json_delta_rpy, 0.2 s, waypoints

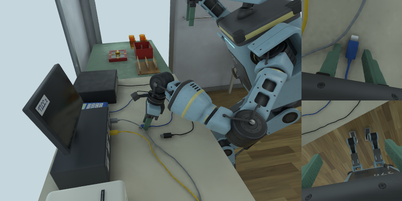R 386 48 370, 0 0 -100, 0 -100 0, 110. L 571 364 20, 33 4 -94, 9 -100 0, 38. Camera 492 940 528, 8 -83 -56, -100 -7 -3

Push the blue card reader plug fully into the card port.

{"right": {"position": {"x": 0.1, "y": -0.1, "z": 0.0}}, "left": {"position": {"x": -0.1, "y": -0.1, "z": -2.9}}}
